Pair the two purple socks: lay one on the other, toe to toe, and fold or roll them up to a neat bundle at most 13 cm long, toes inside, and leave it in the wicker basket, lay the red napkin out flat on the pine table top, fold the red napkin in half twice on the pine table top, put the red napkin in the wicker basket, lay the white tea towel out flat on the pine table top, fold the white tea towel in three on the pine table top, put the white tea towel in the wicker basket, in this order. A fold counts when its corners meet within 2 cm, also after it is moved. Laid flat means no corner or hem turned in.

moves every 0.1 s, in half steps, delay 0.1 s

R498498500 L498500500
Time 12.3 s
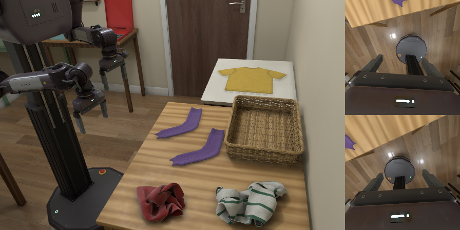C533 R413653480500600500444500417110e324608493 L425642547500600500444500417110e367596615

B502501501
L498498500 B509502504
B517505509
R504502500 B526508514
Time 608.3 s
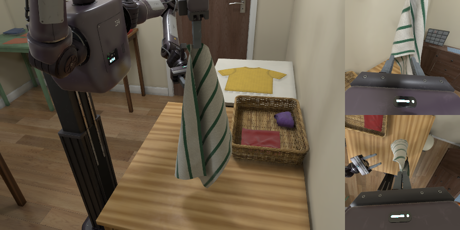C533 R514565435500600499503499400002e440497410 L514615470529512405404500471046e491572603

R507502491500520500500 L500496482500490498500
R509502491500520500500 L500496482500490500500e529510475
R507500491500520500500 L498496482500490500500
R507500491500520500500 L500496482500490500497
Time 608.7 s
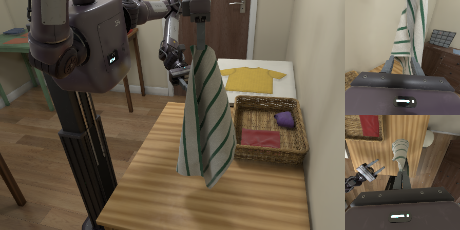C533 R517566433499600500488500401002e442498410 L515615466536512407407500464046e496575599

R513502487500528500500e515502506 L501496476500486500500
R516502482500536500500e513500513 L501496470500482500500
R518502482500536498500e515502512 L500494466500480500500
R518504482500536498500 L502494466500482500500
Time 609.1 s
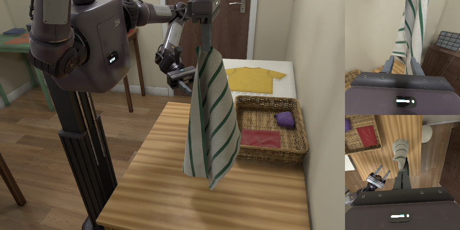C533 R520566430499600500465500406002e444498411 L516614460546512412411500453043e503580591

R518502484500534500500 L501494468500482498500
R516502484500530500500 L501494472500482498500
R511500489500522500500 L500496478500488500500
R503500494500514500500 L497496486500492500500
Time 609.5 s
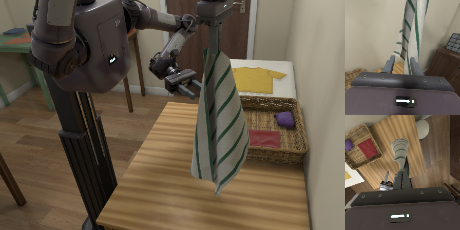C533 R525567427499600500444500417002e448500412 L517613453557511419418500443043e510591577

R500500498 L495498494
R498498500500502498500
L498498500500500500500
hold
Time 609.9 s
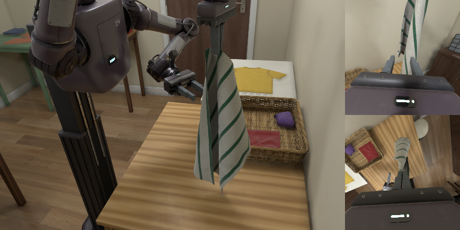C533 R526567426500600500440500420002e449501412 L517613452559512420420500440043e510594573

hold
hold
R496500500
hold
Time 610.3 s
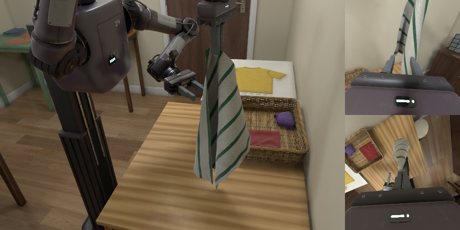C533 R526567426500600500440500420002e449501412 L517612452559512420420500440043e511594573

hold
hold
L496500500
hold
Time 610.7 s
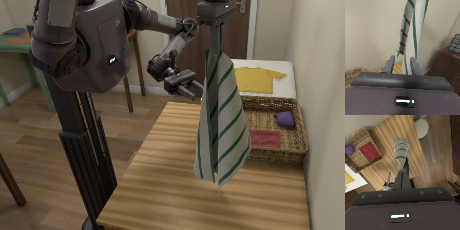C533 R526567426500600500440500420002e449501412 L517612452559512420420500440043e511594573

hold
hold
hold
hold
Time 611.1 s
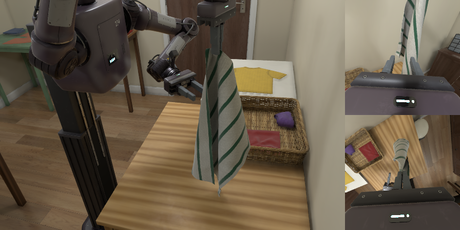C533 R526567426500600500440500420002e449501412 L517613452559512420420500440043e510594573

hold
hold
hold
hold
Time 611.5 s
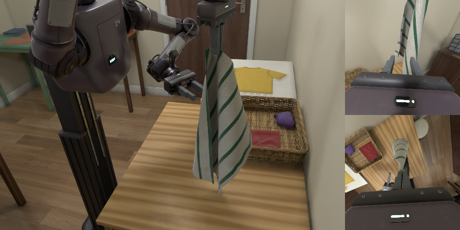C533 R526567426500600500440500420002e449501412 L517613452559512420420500440043e510594573

hold
hold
hold
hold
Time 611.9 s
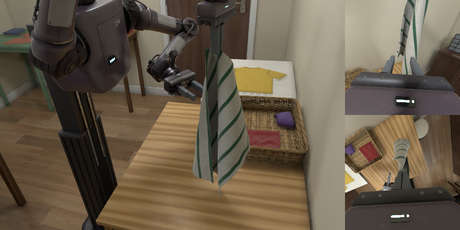C533 R526567426500600500440500420002e449501412 L517613452559512420420500440043e510594573

hold
hold
hold
hold
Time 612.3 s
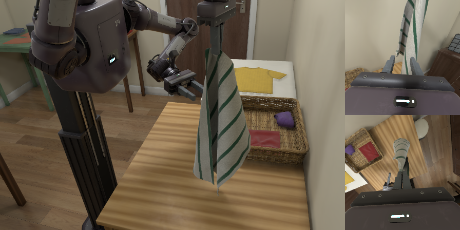C533 R526567426500600500440500420002e449501412 L517613452559512420420500440043e510594573

hold
hold
hold
hold
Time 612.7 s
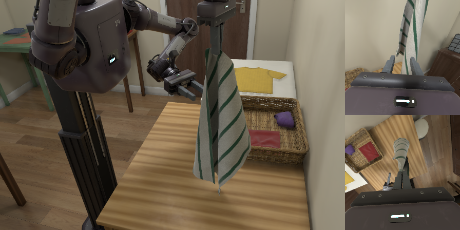C533 R526567426500600500440500420002e449501412 L517613452559512420420500440043e510594573

hold
hold
hold
hold
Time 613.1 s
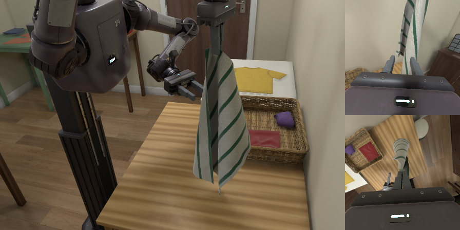C533 R526567426500600500440500420002e449501412 L517613452559512420420500440043e510594573

hold
hold
hold
hold
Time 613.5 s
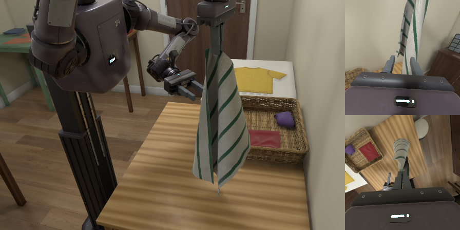C533 R526567426500600500440500420002e449501412 L517613452559512420420500440043e510594573

hold
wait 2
L507498493502500502496
L519500486506502503491
L524502479509504505500
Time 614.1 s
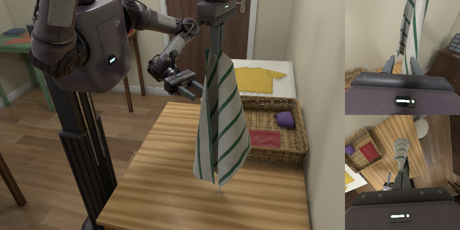C533 R526567426500600500440500420002e449501412 L517612452559512420420500440043e511593573

L528504477509504505493
L529504475507502505500e515466494
L531504471507502505500
L530506465
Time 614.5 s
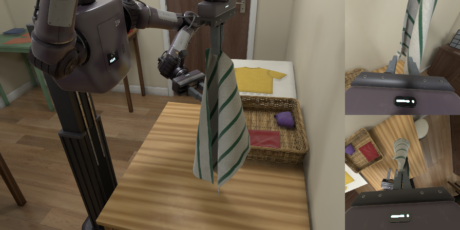C533 R526567426500600500440500420002e449501412 L524613447557519420419500442030e514586573

L528510463504500502500
L524510463
L520508466
L515508470
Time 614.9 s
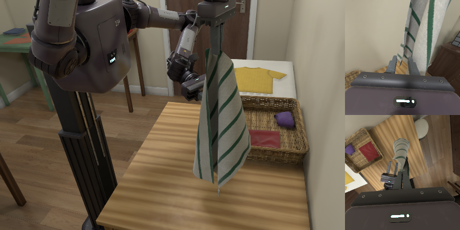C533 R526567426500600500440500420002e449501412 L531615439556523420418500442030e516585567

L512506477e508500477
L508502485e506496483
L505502489
hold
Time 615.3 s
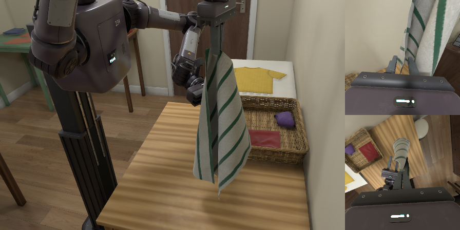C533 R526567426500600500440500420002e449501412 L535617433556523420418500442030e518585563

hold
hold
hold
hold
